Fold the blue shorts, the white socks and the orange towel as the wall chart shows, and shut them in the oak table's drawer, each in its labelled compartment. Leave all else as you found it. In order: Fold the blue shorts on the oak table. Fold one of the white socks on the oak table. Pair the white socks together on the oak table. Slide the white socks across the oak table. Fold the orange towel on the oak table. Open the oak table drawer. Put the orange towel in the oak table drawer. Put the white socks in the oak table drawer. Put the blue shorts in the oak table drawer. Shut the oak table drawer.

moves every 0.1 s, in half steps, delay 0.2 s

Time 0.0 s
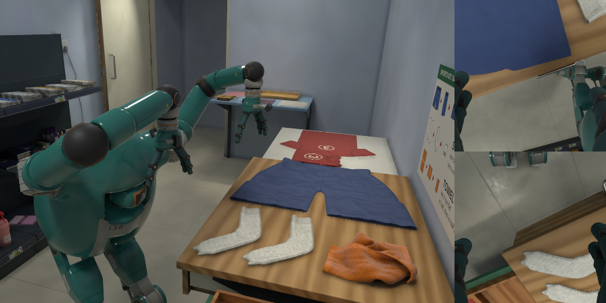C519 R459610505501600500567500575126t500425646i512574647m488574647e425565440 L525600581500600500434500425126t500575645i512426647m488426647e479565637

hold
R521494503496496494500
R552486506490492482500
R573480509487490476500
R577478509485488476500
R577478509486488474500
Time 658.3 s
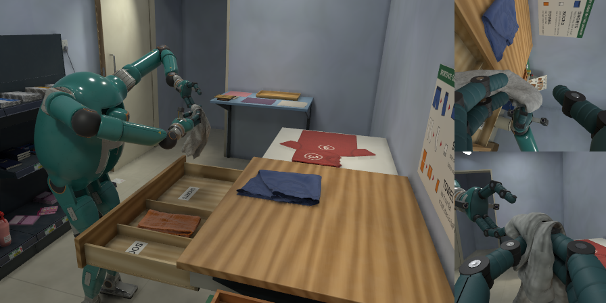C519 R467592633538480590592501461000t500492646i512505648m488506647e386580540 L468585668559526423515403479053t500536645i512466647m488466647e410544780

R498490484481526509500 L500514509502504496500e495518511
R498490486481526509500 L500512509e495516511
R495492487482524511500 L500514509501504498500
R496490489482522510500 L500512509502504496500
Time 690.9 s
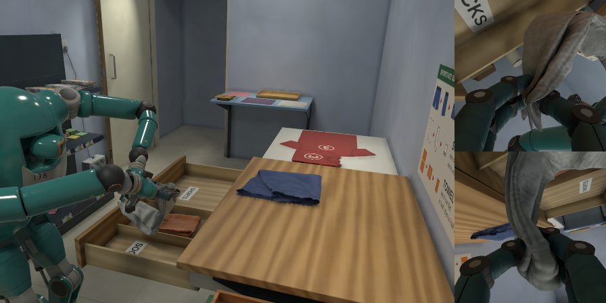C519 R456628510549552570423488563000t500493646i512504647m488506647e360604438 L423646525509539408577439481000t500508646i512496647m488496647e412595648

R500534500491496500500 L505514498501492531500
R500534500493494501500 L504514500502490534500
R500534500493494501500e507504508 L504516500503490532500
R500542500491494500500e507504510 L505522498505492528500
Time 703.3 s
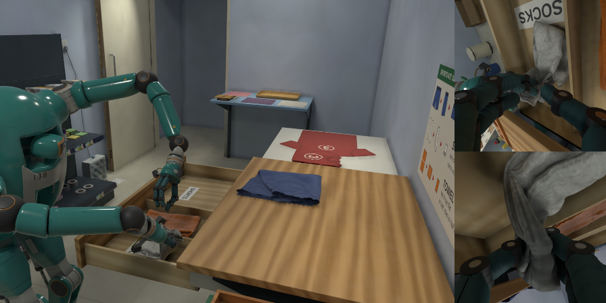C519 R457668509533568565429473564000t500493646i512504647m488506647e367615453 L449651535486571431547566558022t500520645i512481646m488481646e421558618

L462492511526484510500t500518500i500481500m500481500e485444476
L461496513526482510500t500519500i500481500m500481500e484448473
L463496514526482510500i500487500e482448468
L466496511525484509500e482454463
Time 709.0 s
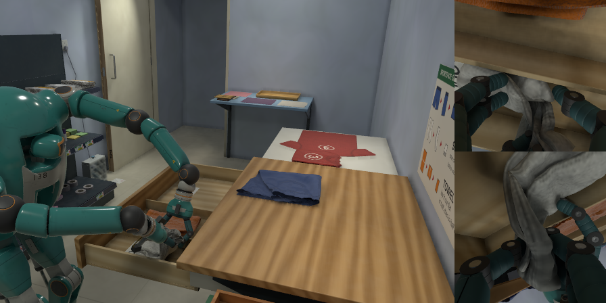C519 R457668509533568565429473564000t500493646i512504647m488506647e367615453 L456678521478592466596516479046t500532645i512469647m488469647e419591585

Lt500495500i500505500m500505500
Lt500495500i500505500m500505500
Lt500495500i500505500m500505500
Lt500495500i500505500m500505500
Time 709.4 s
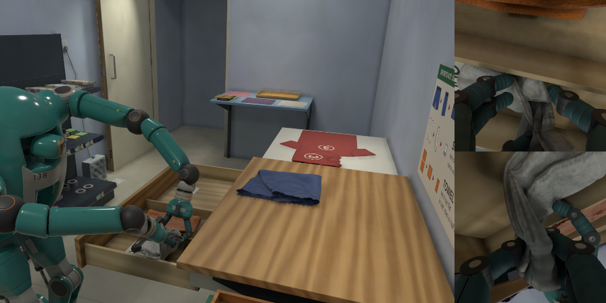C519 R457668509533568565429473564000t500493646i512504647m488506647e367615453 L456678521478592466596516479034t500526645i512475647m488474647e419591585

Lt500495500i500505500m500505500
Lt500495500i500505500m500505500
Lt500495500i500506500m500505500
Lt500495500i500506500m500505500
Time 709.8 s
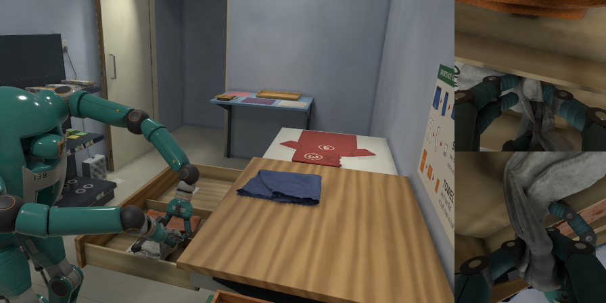C519 R457668509533568565429473564000t500493646i512504647m488506647e367615453 L456678521478592466596516479022t500520645i512480647m488480647e419591585

L500498500t500495500i500506500m500505500
Lt500495500i500506500m500505500
L500498500t500495500i500506500m500505500
L499498502t500495500i500506500m500505500
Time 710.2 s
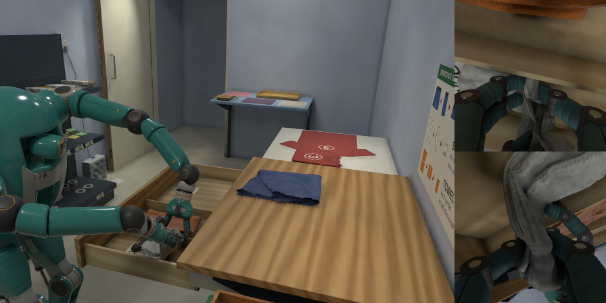C519 R457668509533568565429473564000t500493646i512504647m488506647e367615453 L456678521478592467596516479010t500514645i512487647m488486647e419591585

Lt500495500i500506500m500505500
L500498500t500495500i500506500m500506500
L500498500t500495500i500506500m500506500
Lt500494499i500506499m500507499
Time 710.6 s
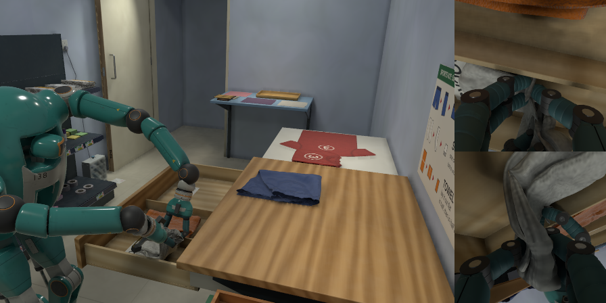C519 R457668509533568565429473564000t500493646i512504647m488506647e367615453 L456678521478592466596516479000t500508646i512494647m488491647e419590585

Lt500493497i500507497m500506497
Lt500483491i500515492m500514493
Lt500474485i500522488m500521489
Lt500472483i500523487m500523488
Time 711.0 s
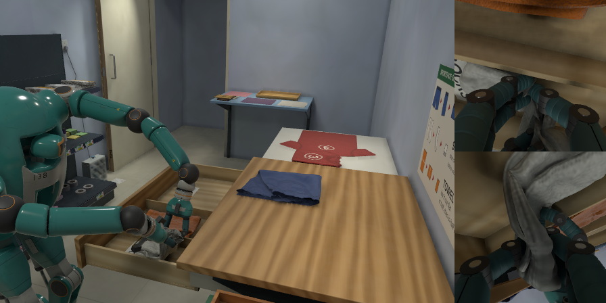C519 R457668509533568565429473564000t500493646i512504647m488506647e367615453 L456678521478592466596516479000t500507647i512496648m488494648e419590585

Lt500473483
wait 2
L496494500499500497500
L491490500497498497500
L490486502496496494500
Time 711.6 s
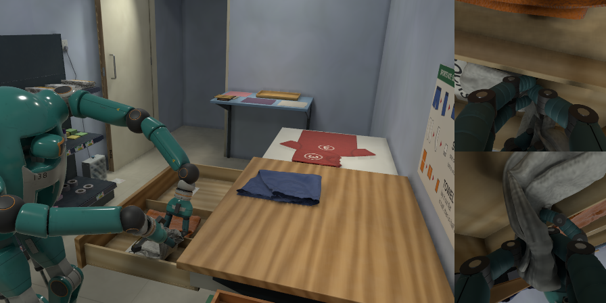C519 R457668509533568565429473564000t500493646i512504647m488506647e367615453 L456678521478592466596516479000t500505646i512498647m488495647e419590585

L490488502496498494500e507464519
L491486500495498496500e505466513
L489488500497498497500e504470515
L488490501497496497500
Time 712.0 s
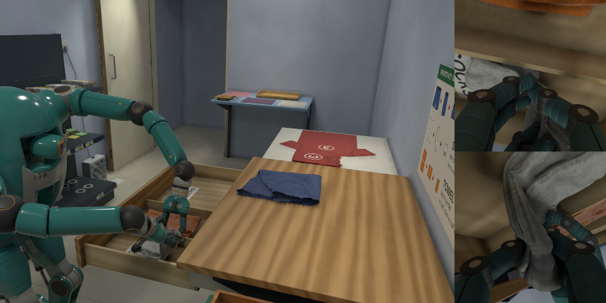C519 R457668509533568565429473564000t500493646i512504647m488506647e367615453 L454676521482592464597512480000t500505646i512498647m488495647e421583590

L490488502496498494500
hold
hold
hold
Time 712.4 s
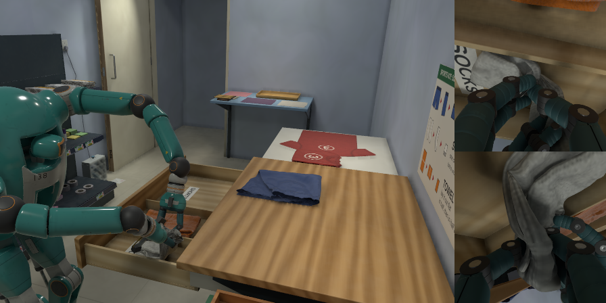C519 R457668509533568565429473564000t500493646i512504647m488506647e367615452 L452673522486591461598507481000t500505646i512498647m488495647e422576593

hold
L492500499498498499500
L485500500497496497500
L482502501496496494500
